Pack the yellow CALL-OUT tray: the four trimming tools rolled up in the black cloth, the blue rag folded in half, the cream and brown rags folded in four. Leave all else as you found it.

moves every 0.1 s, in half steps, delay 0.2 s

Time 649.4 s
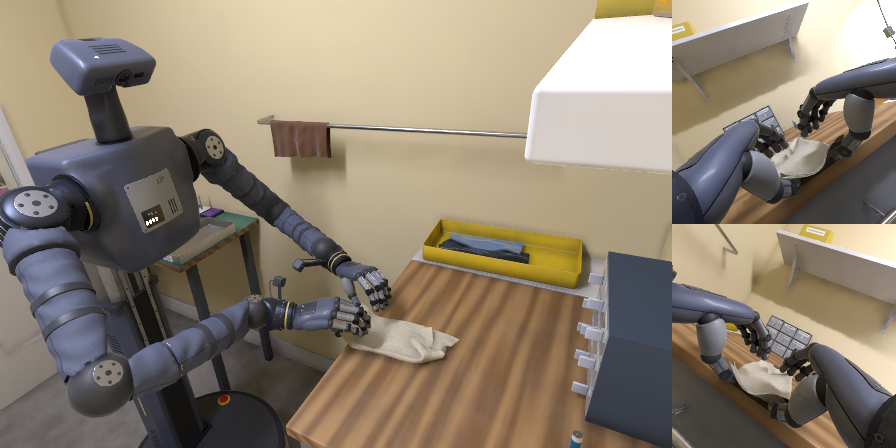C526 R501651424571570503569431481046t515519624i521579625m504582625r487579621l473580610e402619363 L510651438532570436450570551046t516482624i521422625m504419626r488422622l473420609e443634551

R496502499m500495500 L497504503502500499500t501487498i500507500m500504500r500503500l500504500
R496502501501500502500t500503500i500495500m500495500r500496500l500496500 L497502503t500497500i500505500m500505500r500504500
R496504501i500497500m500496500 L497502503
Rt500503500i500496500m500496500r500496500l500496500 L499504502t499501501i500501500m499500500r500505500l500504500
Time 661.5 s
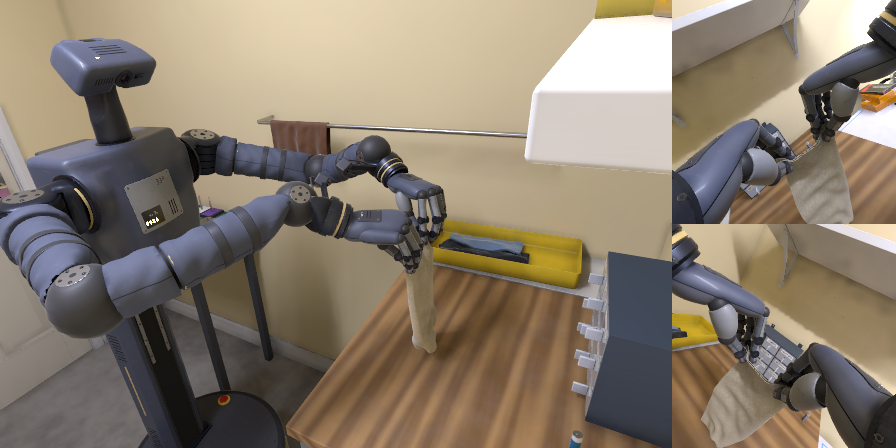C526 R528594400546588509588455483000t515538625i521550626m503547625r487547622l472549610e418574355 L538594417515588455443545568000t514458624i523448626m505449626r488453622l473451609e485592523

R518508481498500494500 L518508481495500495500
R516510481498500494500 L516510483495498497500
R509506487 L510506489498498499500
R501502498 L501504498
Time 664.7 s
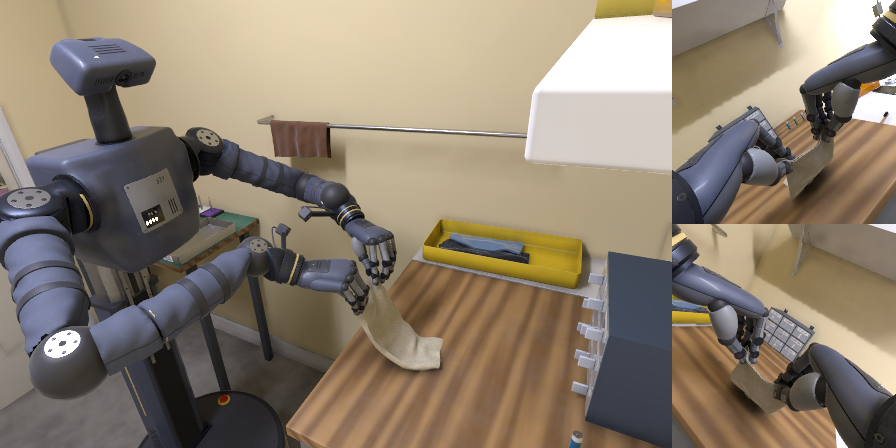C526 R504622412547588509588455483000t515538625i521550625m503547625r487547622l472549610e406595351 L514623429515588455442545568000t514458624i523448626m505449626r488453622l473451609e472611542

R473506515499500504500 L473504515504502501500
R473506517499500504500 L473504515502502501500
R473506517501500504500 L473506515503500503500
R475502517501498504500 L475504515503500503500
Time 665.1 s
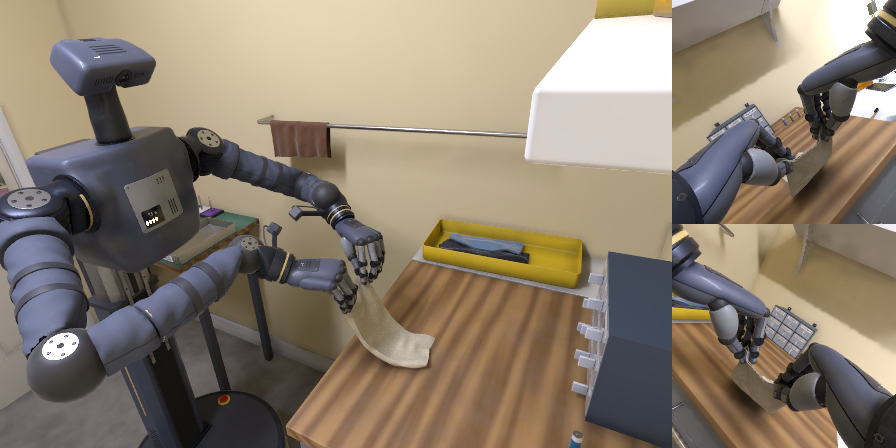C526 R498624415544589509589457483000t515538625i521550626m503547625r487547622l472549610e405596350 L508624432514589457442542570000t514458624i523448626m505449626r488453622l473451609e470612546

R484500508 L484500508
hold
hold
hold
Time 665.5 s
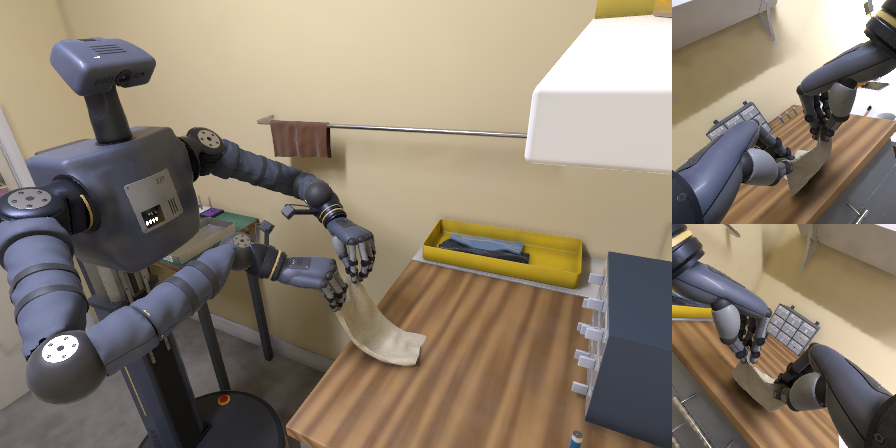C526 R494625418543590510590459484000t515538625i521550626m503547625r487547622l472549610e405597350 L503625435512590458441541570000t514458624i523448626m505449626r488453622l473451609e469612549

hold
R500500500 L500500500
hold
R495498503501500502500 L495498503502500499500
R489496507 L490496509
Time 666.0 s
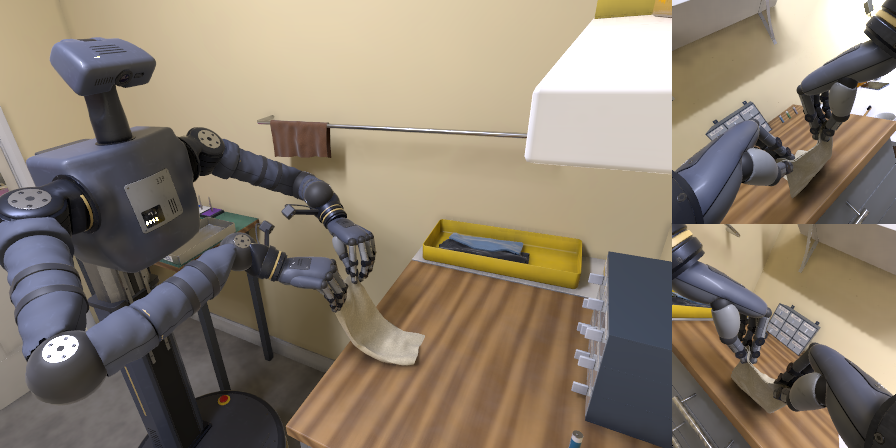C526 R494625418543590510590459484000t515538625i521550626m503547625r487547622l472549610e405597350 L504625435512590458441540570000t514458624i523448626m505449626r488453622l473451609e469612549

R486492510 L487494512
R485492512501500502500 L484492510501500502500
R486494510 L486492510502500501500
R486494510 L486494510502502501500
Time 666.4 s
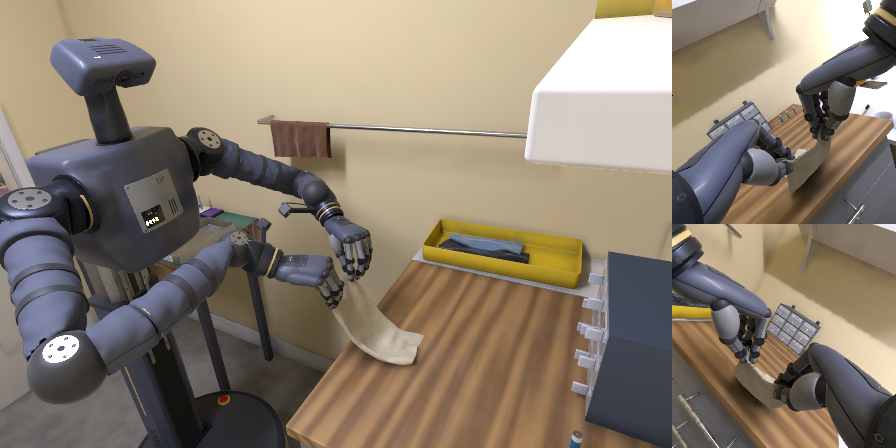C526 R492624419542590510590460484000t515538625i521550626m503547625r487547622l472549610e405597350 L501624436512590459441540570000t514458624i523448626m505449626r488453622l473451609e468611550

R486494510501500502500e507490502 L486494510
R486494510 L486492510502500501500
R487492512499498502500 L486492510
R484494510 L487494512
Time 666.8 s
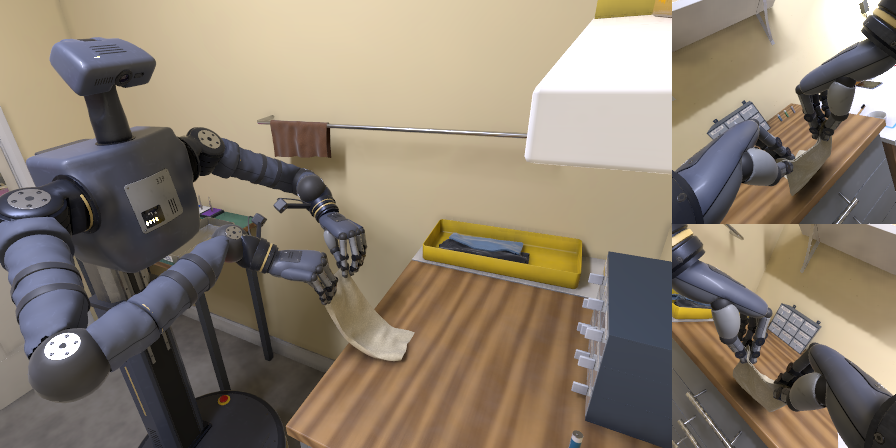C526 R489622422541591510591461483000t515538625i521550626m503547625r487547622l472549610e406596351 L498622438511591460441538571000t514458624i523448626m505449626r488453622l473451609e468610552

R489494507501500502500 L490496509
hold
hold
hold
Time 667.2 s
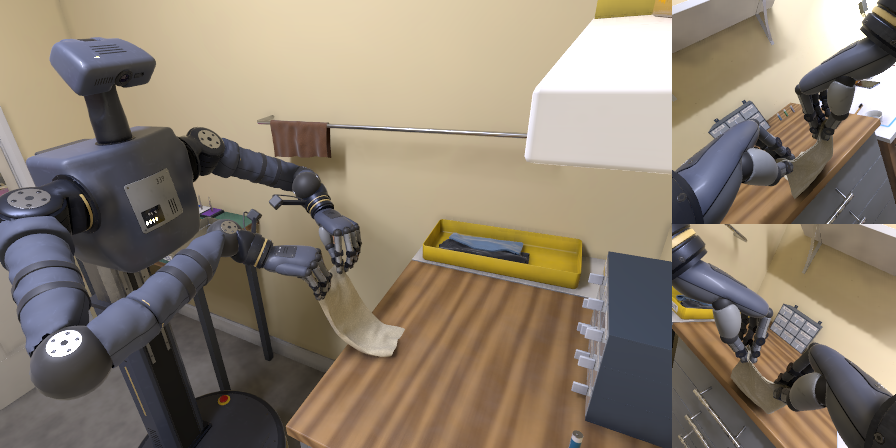C526 R486621424539591510591463484000t515538625i521550626m503547625r487547622l472549610e406595351 L496621440511591461441538572000t514458624i523448626m505449626r488453622l473451609e467609554

hold
R506510498501500502500 L503510497502502501500
R511520495501500504500 L509518496503502503500
R513524495502498506500 L515522496503500505500
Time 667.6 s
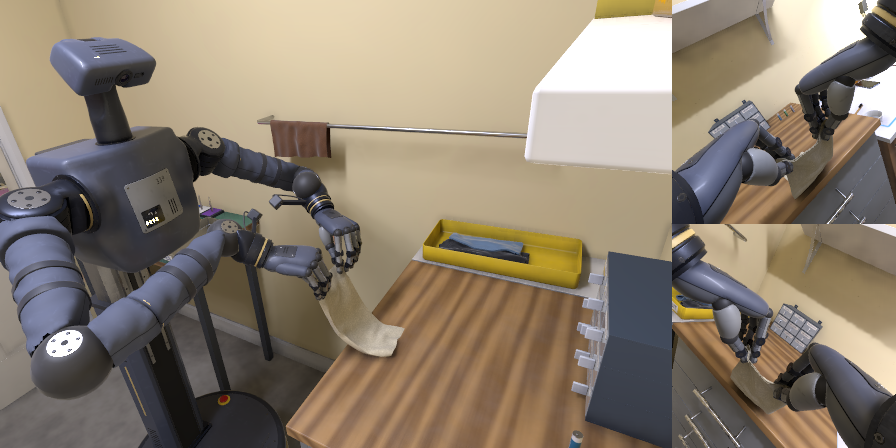C526 R486621424539591510591463484000t515538625i521550626m503547625r487547622l472549610e407595351 L496622440511591461441537572000t514458624i523448626m505449626r488453622l473451609e467609554

R515522494503498505500 L515522496503500505500
R515518494503500503500 L515520496503500503500
R515518494503500503500 L515518494503500503500
R517518494501500504500 L517518494503502505500
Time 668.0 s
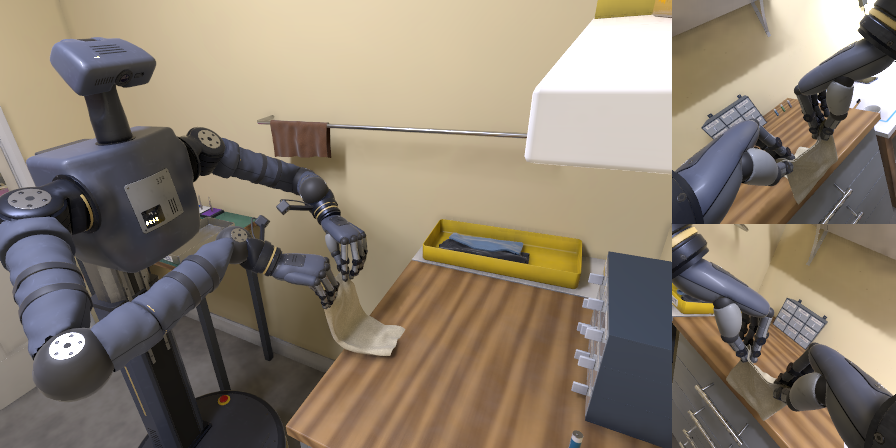C526 R490627422535593512593467484000t515538625i521550626m503547625r487547622l472549610e406597351 L499626439507593463440533573000t514458624i523448626m505449626r488453622l473451609e468610552

R519516493502498506500 L519518493503502505500
R519516493503498505500 L521516493503500505500
R519514493503500505500 L519514493503500505500
R518516491503500505500 L519514493503502503500
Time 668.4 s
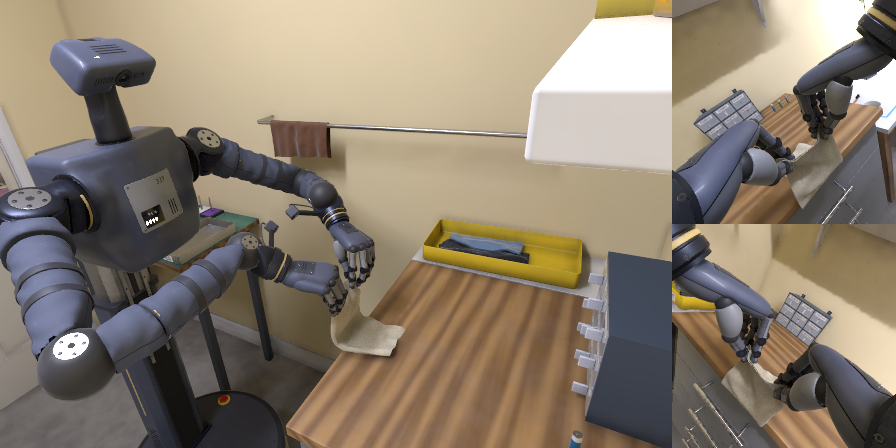C526 R493630421532594514594470484000t515538625i521550626m503547625r487547622l472549610e407597352 L503631438503594466440529574000t514458624i523448626m505449626r488453622l473451609e469610550

R520514491503498505500e506490500 L519516493501502504500
R521516493503498505500 L521516493503500505500
R521516493 L521516493503500505500e511492485
R518518491502498506500 L519516493503502505500
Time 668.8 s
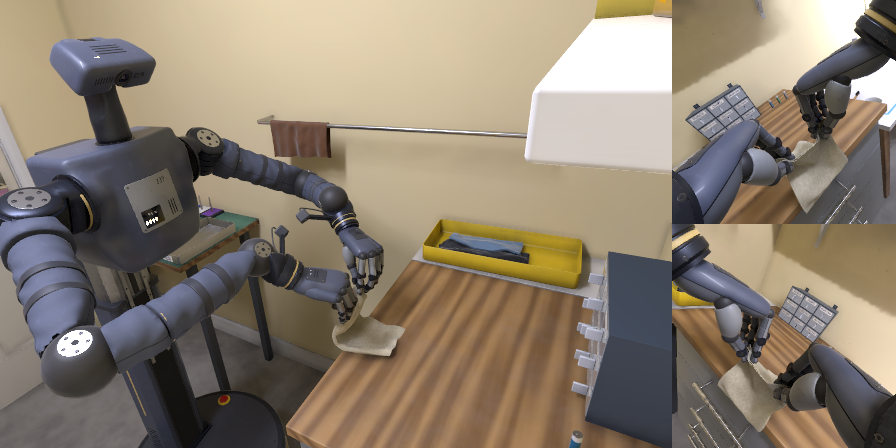C526 R498634419528595517595475484000t515538625i521550626m503547625r487547622l472549610e408597353 L507634436499595467439525575000t514458624i523448626m505449626r488453622l473451609e470610547

R516516492504498507500 L519514493503502505500
R519514493503500505500 L519516493503502505500
R519516493503500505500 L519516493503502505500
R518516491502498506500 L519516493503500505500
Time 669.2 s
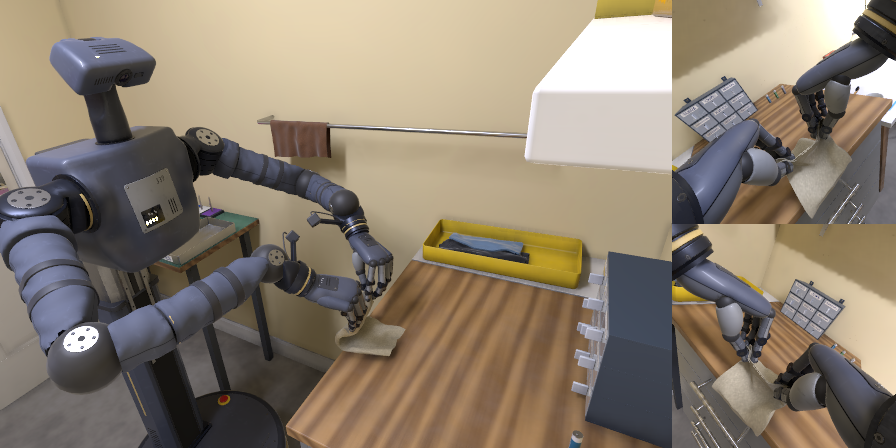C526 R502638418523595519597479485000t515538625i521550626m503547625r487547622l472549610e410596354 L511638435495595470439520577000t514458624i523448626m505449626r488453622l473451609e473609543

R518516491502498506500 L519516493505500505500
R519516493503498505500 L519518493505502505500
R519518493504498507500 L519518493503502505500
R517518494504498507500 L519518493503502505500
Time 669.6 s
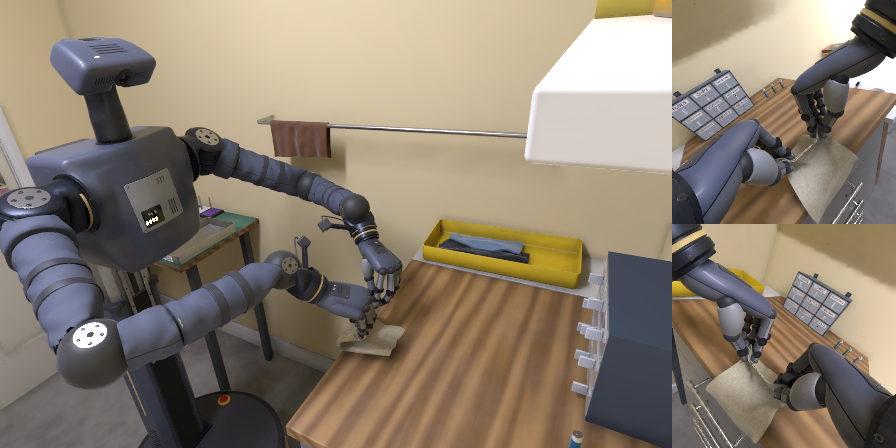C526 R506641416519596521598484485000t515538625i521550626m503547625r487547622l472549610e412596355 L515641433490596474439515578000t514458624i523448626m505449626r488453622l473451609e474609539

R517518494503500505500 L519518495502502506500
R517518494505500505500 L517518495502500508500
R515518494505498505500 L515516496502500508500
R509510496 L510510497
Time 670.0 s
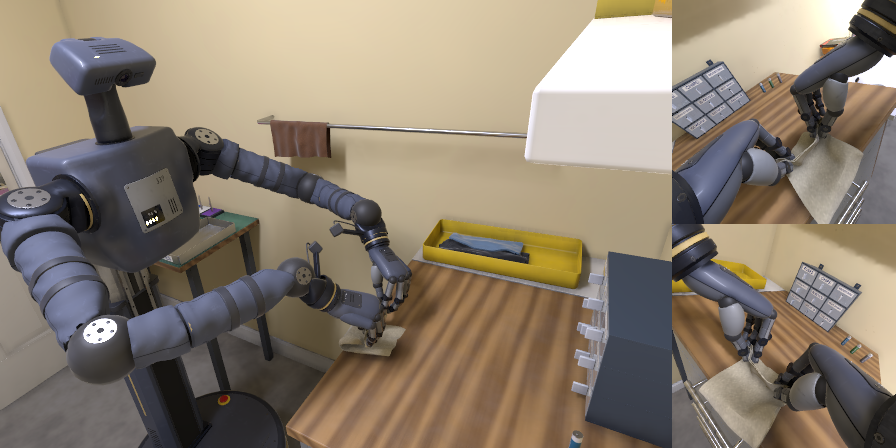C526 R510645415514596525598489486000t515538625i521550626m503547625r487547622l472549610e414597358 L519646432485596476440511579000t514458624i523448626m505449626r488453622l473451609e475609535

R504504499
hold
hold
hold
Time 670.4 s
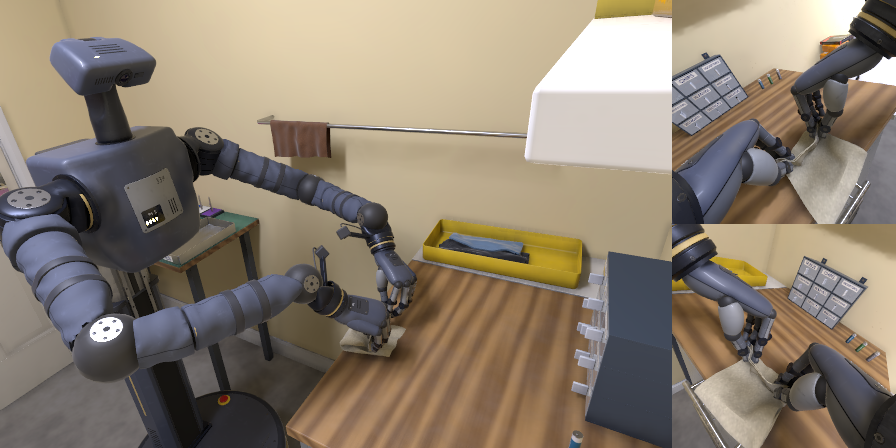C526 R512648415512596526599491487000t515539625i521550626m503547625r487547622l472549610e415597359 L521648431483596476440509579000t514458624i523448626m505449626r488453622l473451609e476609532

R503506497502498508500 L506506498507502504500
R507510496504496514500 L511510495511504510500
R511510495502496516500 L513510493511506512500
R509508496502496516500e522482515 L509510494513506511500
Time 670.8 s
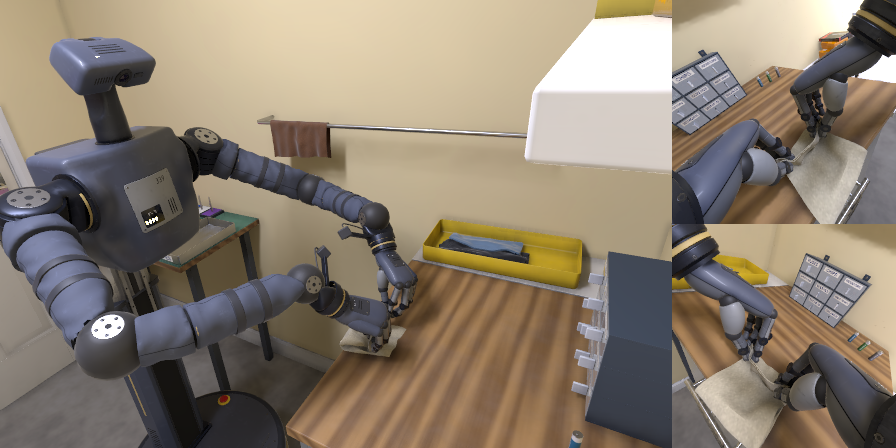C526 R512648415508596527599495488000t515539625i521550626m503547625r487547622l472549610e415597359 L521648431480596480440505580000t514458624i523448626m505449626r488453622l473451609e476609531

R507506496505494517500 L509508494513504511500
R505506497504494515500 L507506494511504512500
R505506497504496515500 L507506496511506510500
R506508498504496515500 L507506496511506510500
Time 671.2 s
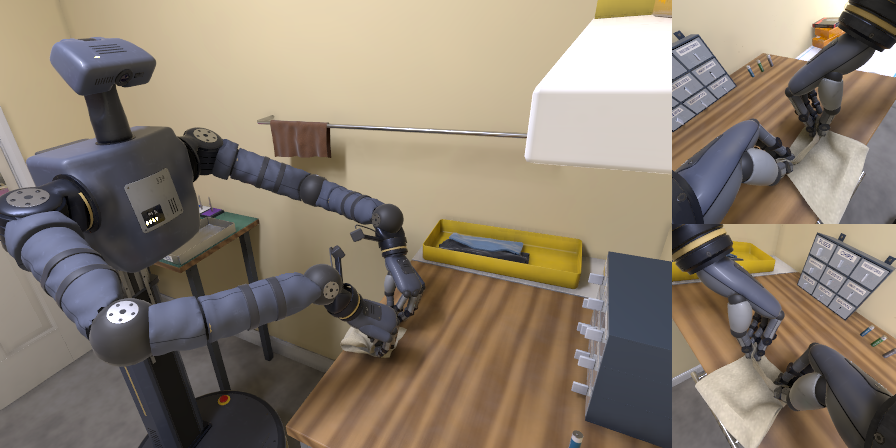C526 R513650414495595530599508492000t515539625i521550626m503547625r487547622l472549610e420594363 L523650430471595489444492582000t514458624i523448626m505449626r488453622l473451609e479606522

L503504497508502506500
L502500499
R498498499500500500500
hold
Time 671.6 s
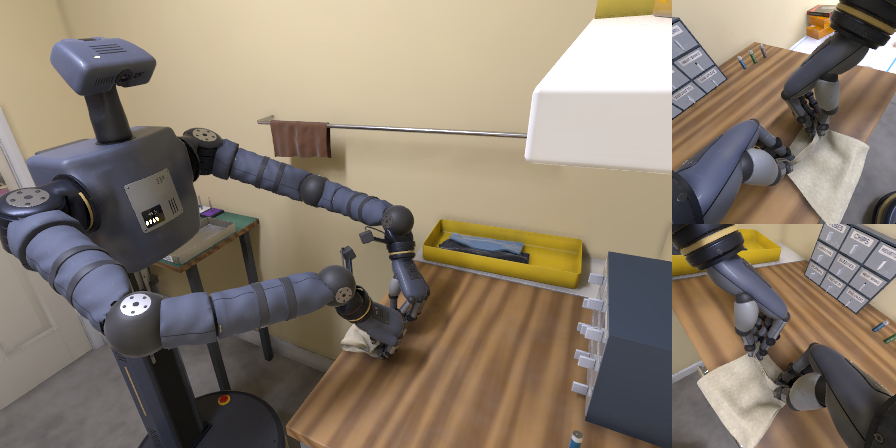C526 R514651414487594532599516494000t515539625i521550626m503547625r487547622l472549610e423593367 L524652430465594496447484583000t514458624i523448626m505449626r488453622l473451609e480604515

hold
R502500499499500498500t504531486 L502500499498500499500t504471486
R504500499499502496500t503524490i498487494m502496497r500502500l500502500 L501500498497500497500t503478490i497514494m500506496r500498500l499498500
R504500499498502494500t501508496i500499498m501505499r500508500l501506500 L501498498495498497500t501495497i498502498m500498498r500492500l499492500
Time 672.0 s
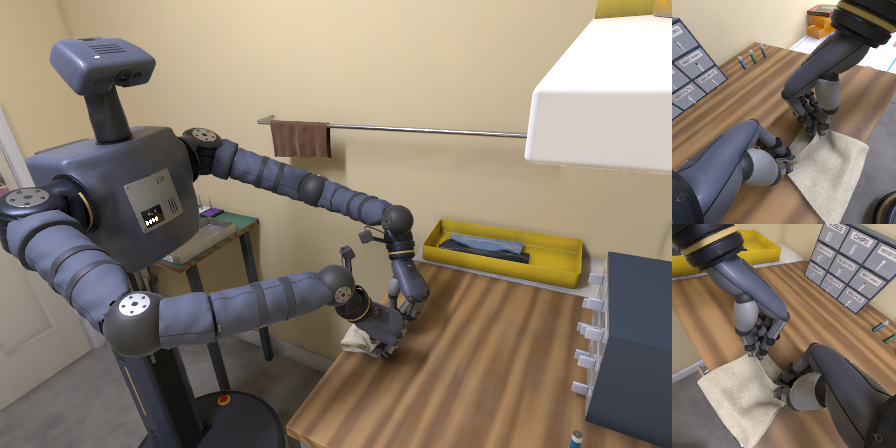C526 R514651414487594532599516494000t515539625i521550626m503547625r487547622l472549610e423593366 L524651430466594496446484583000t514458624i523448626m505449626r488453622l473451609e480604515

R502500499500502494500t501502499i501502499m501506500r500507500l499508501 L501498498495498497500t501502500i498499499m500497499l500493500
R502498501500502494500t501492500i502512501m501513501r500509500l500512500 L501500498495498497500t500511500i498489500m500491500r500486501l500489500
R504498501498502494500t500494501i501505500m501508501r500505500l500505500 L503500495495498497500t501508501i498495499m500494500r500495500l500495500
R504500499498502494500t500490500i500508499m500509500r500509500l501505499 L503498497495498497500t500510500i499491499m500491500r500493499l500493500
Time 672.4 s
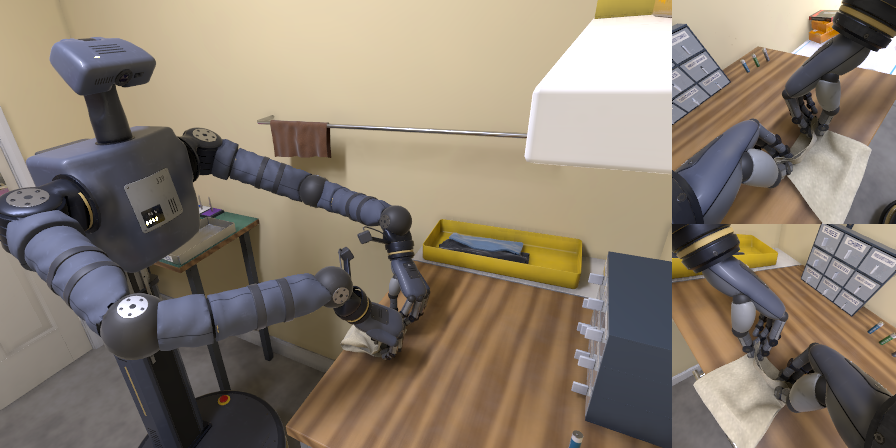C526 R515651413491594532599512493000t515540624i521555626m504553625r487554622l472556610e422594366 L525651429468594492445488583000t514459624i522446626m504446625r488446622l472444609e480605516

R504500499500502494500t500497500i500501499m500502500r500504500l500503499 L501498498495498495500t500504500i500497499m500497500r500497499
R504500499500500494500t500495500i500505500m500505500r500507500l500507500 L501500498495498495500t500505500i501495500m500495500r500494500l500493500
R502498501498502494500 L501500496495498497500t500504500i500496500m500496500r500495500l500494500
R502498501498502494500t500495500i500505500m500505500r500505500l500506500 L501500496495498497500t500504500m500496500r500495500l500495500
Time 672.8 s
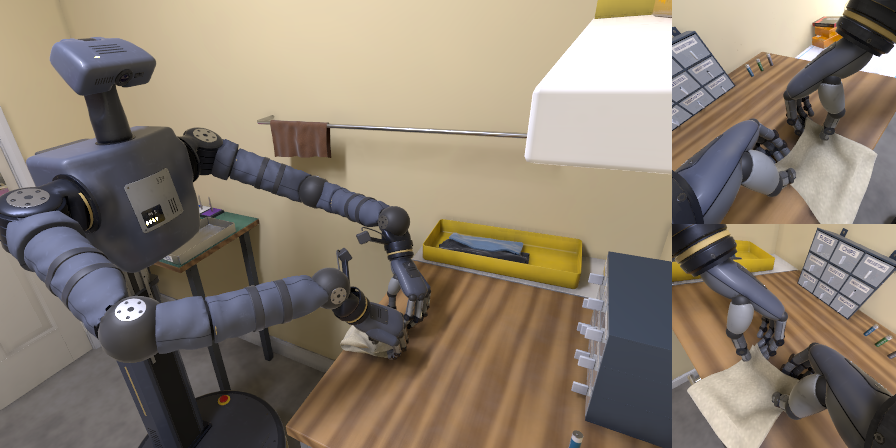C526 R516651413496595532599507491016t515532624i521562625m504562625r487562622l473563609e421594365 L525651428471595488444493582017t515469624i521437625m504437625r488438621l473436609e479606518

R504500499498502494500 L501500498495498497500
hold
hold
hold
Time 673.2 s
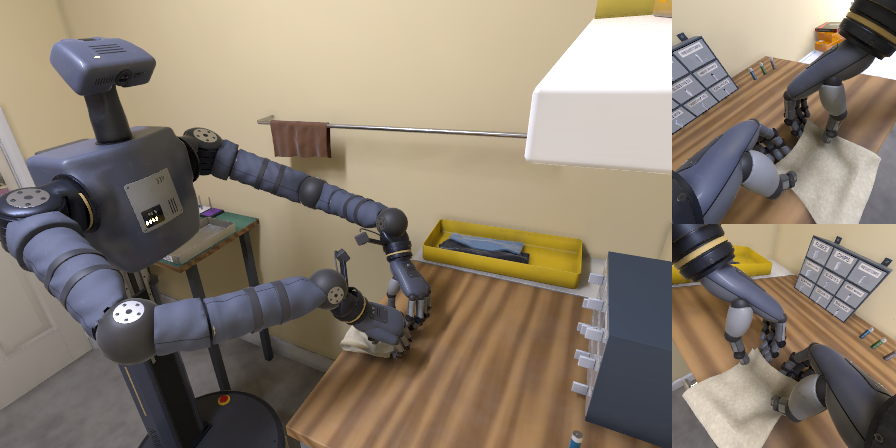C526 R517651413500595531599503490026t515527625i521567625m504567625r487567622l473570609e421595365 L526651427473595485443497582025t515473624i521433625m504433625r488432622l473430609e479607519

hold
R507498496 L509498496
R514498490 L516498492
R517496487 L518496489
R513492488t500499500r500501500 L515494494499500498500t500502500i500498500m500499500r500499500l500499500
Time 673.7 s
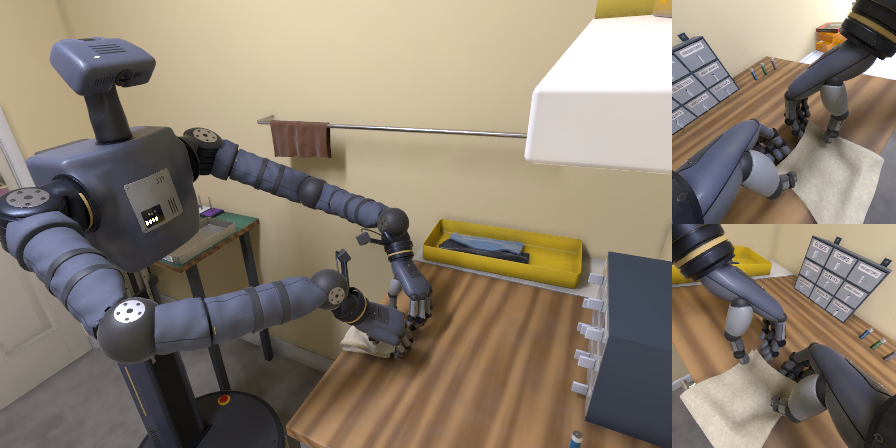C526 R518651413500595531599503490026t515526625i521568625m504567625r487568622l473570609e421595365 L527651427473595484442497582025t515473624i521433625m504433625r488432622l473430609e479607518

R508480490497500497500e503484495 L512478497498496494500
R501468489494502493500i500501500m500501500r500501500l500501500e496478485 L509464502497494490500t500503500i500497500m500497500r500498500l500498500
R495460487491504490500 L503460503496490486500l500498500
R488462485491504488500t500499500r500501500 L497466505496486486500t500504500i500496500m500496500r500496500l500496500e503490536
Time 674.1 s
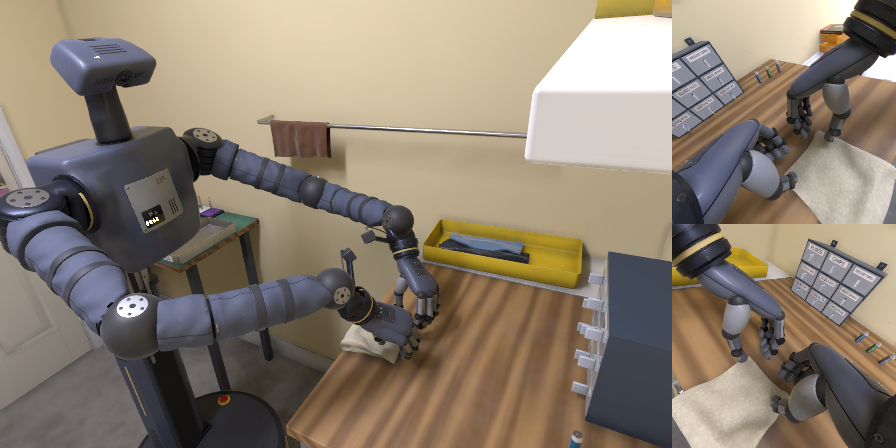C526 R521648410502596529599501490027t515526624i521568625m504567625r487568622l473570609e422593366 L531648425476596483441499581028t515475624i521432625m504432625r488431622l473429609e480605516

R472470480491504488500 L484480508498482484500e498498546
R456482472493504487500t500499500m500501500l500501500 L466492513497476482500t500505500i500496500m500496500r500496500l500495500
R440488468492502486500 L448498516495474483500m500497500r500497500
R427490467492502486500t500499500i500501500r500501500 L438498516495474483500t501504500i500496500m500496500r500496500l500496500
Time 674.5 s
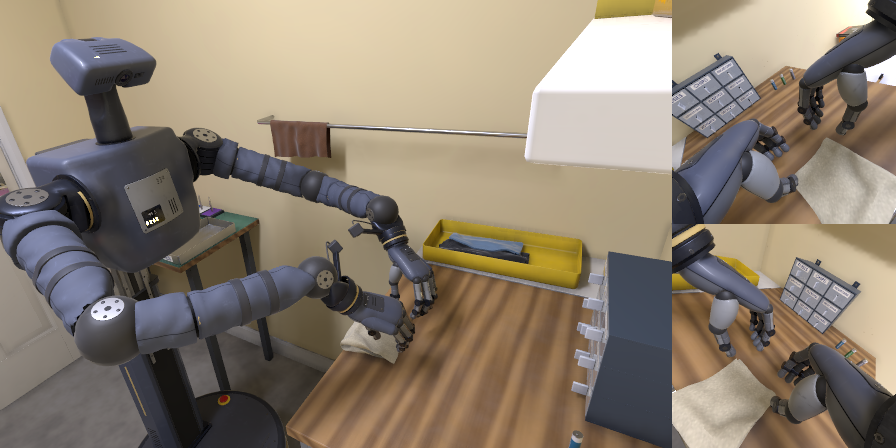C526 R517641406511597522599491487028t515525624i521569625m504568626r487569622l473571609e418590359 L529642427489597479432508573036t514478624i521427625m504428625r488427622l473425609e480604523

R424492468492504486500 L436498515495474483500t501503500m500496500l500497500
R428494469494504485500t500499500m500501500l499501500 L438502510495472483500t500504500i500496500m500496500r500496500l500496500
R430496469494502485500 L435508503495472483500t500504500i500496500m500496500r500496500l500497500
R430496469494502485500t500499500i500501500e420506463 L431514497496472485500t500504500i500496500m500496500r500496500l500497500
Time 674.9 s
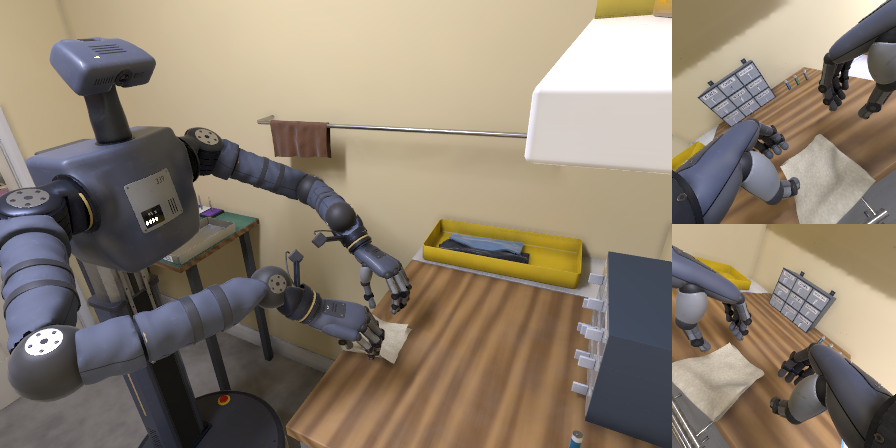C526 R502639398523596516597479485030t515524624i521569625m504569626r487570622l473572609e403592347 L517642430508597475421521558045t515483624i521423625m504423625r488423622l473420609e475610534

R430498471496502485500e422504469 L434520494496472485500t500504500i500496500m500496500r500496500l500497500
R433500474496502486500 L444522492498472484500t500504500m500497500r500497500l500496500
R443500480495502489500 L465524493498476486500t500504500i500497500m500497500r500497500l500496500
R453504485495502489500 L486528495499482488500t500503500i500497500m500497500r500497500l500497500
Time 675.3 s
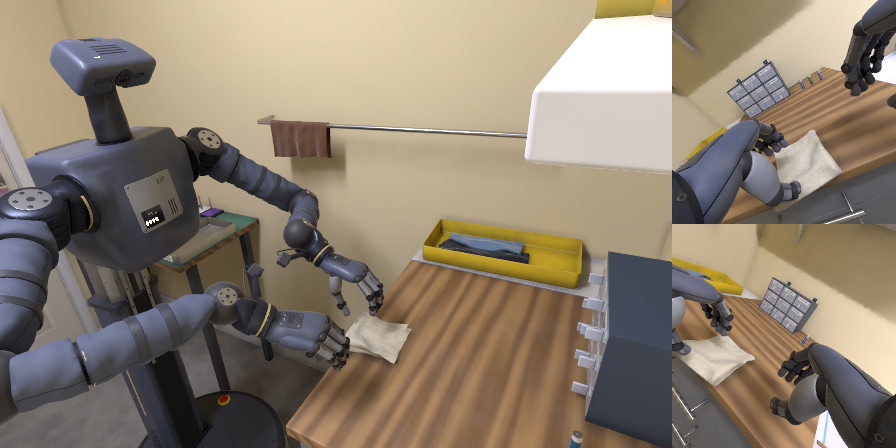C526 R487638391535593512593467484032t515524624i521570625m504570626r487570622l472572609e386594339 L503645430525594475414533539055t515488624i521418625m504418625r488418622l473416609e468621532

R460508490496502491500 L496536499499486490500t500503500i500497500m500497500r500497500l500498500
R467508494498500492500 L498534501500488492500
R481504497499500496500 L498522501
hold
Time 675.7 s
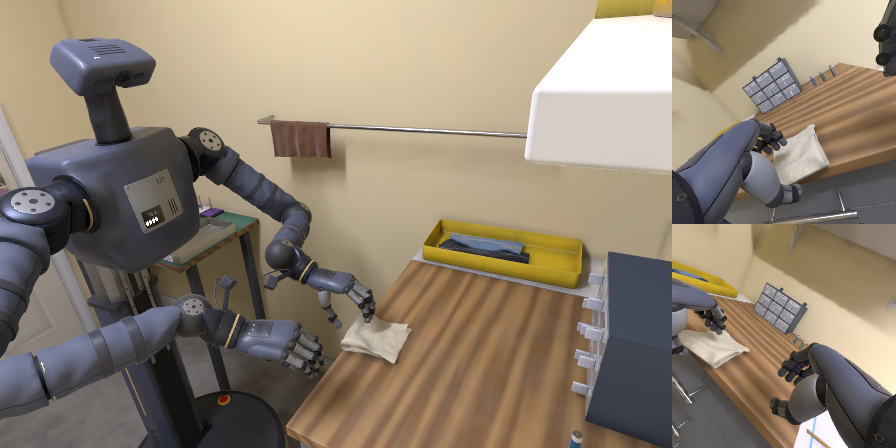C526 R477638388543590508590459484032t515524624i521570625m504570626r487570622l472572609e373596337 L500651429536591478413541526062t515492624i521415625m504414625r488414622l473411609e462629527

hold
hold
hold
R500500500 L500506500e504496499
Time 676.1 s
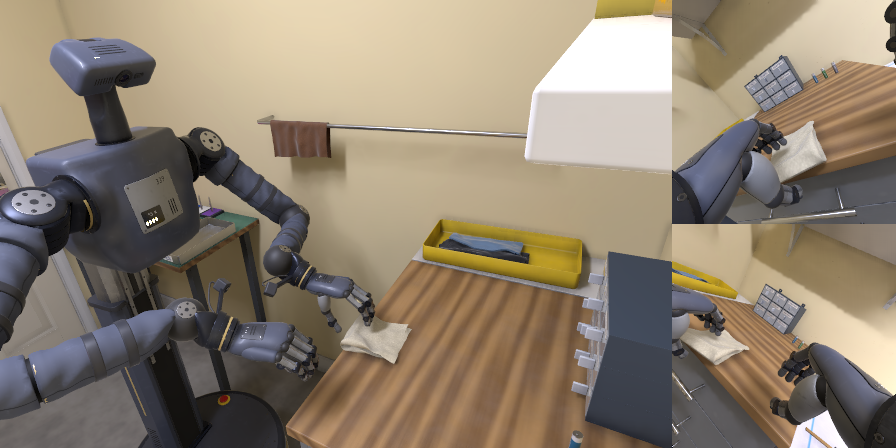C526 R475639388544590508589458484032t515524624i521570625m504570626r487570622l472572609e370596336 L500653429538590479413542525063t515492624i521414625m504414625r488414622l473411609e461630526

L499514498
L499518498
L499520498
L498518501
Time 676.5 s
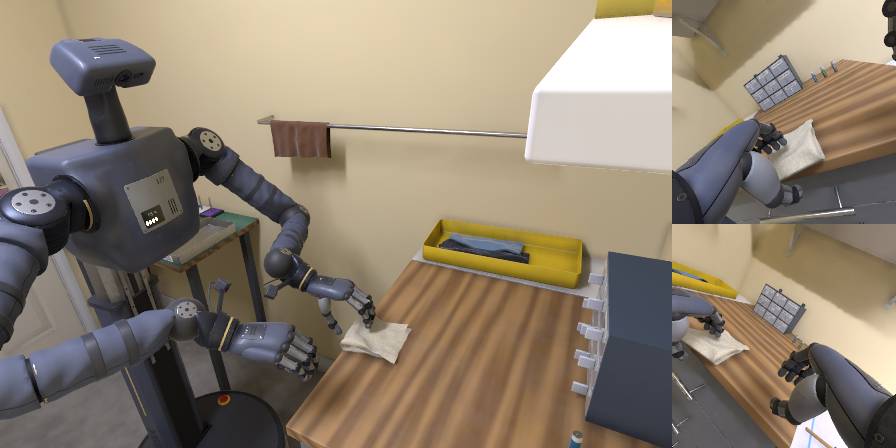C526 R475639388544590508589458484032t515524624i521570625m504570626r487570622l472572609e370596336 L500655429538590479413542525063t515492624i521414625m504414625r488414622l473411609e461630526

L498518499
L499518498
L499516498
L497510503
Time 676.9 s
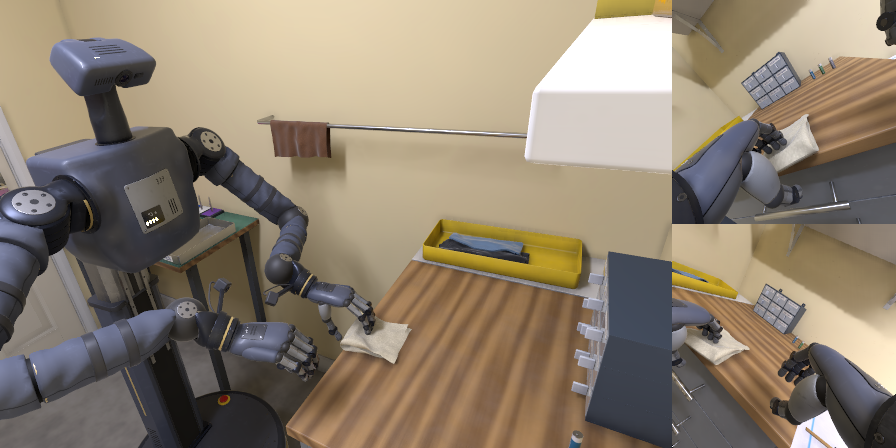C526 R475639388544590508589458484032t515524624i521570625m504570626r487570622l472572609e370596336 L500659428538590479413542525063t515492624i521414625m504414625r488414622l473411609e460631526

L493504504
L491502506
L491500506
L493500504m500502500
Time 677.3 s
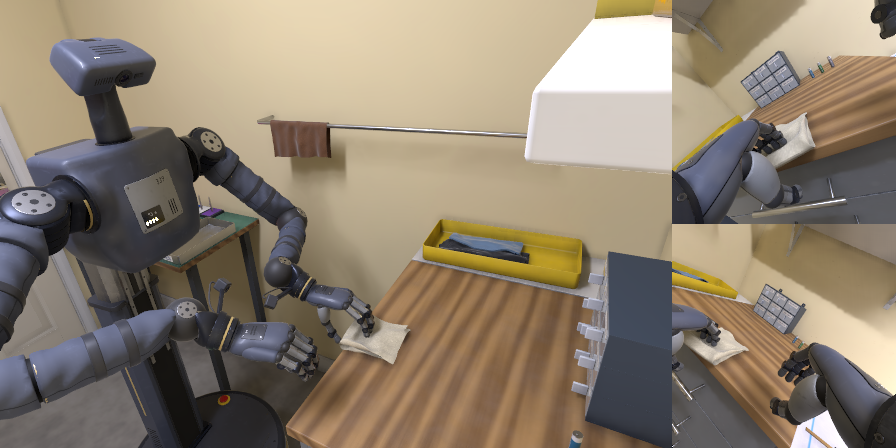C526 R475639388544590508589458484032t515524624i521570625m504570626r487570622l472572609e370596336 L499660429538590479413542525064t515492624i521414625m504412625r488414622l473411609e459632527

L493502504
L493502504m500503500
L493500506
L491500506
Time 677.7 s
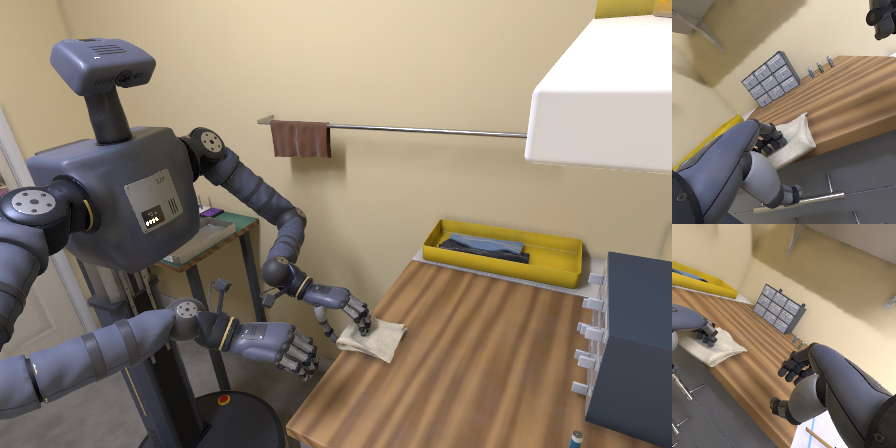C526 R475639388544590508589458484032t515524624i521570625m504570626r487570622l472572609e370596336 L497660430538590479413542525064t515493624i521414625m504412625r488414622l473411609e458632528

L493502504
L494502502
L498502501m500503500
hold
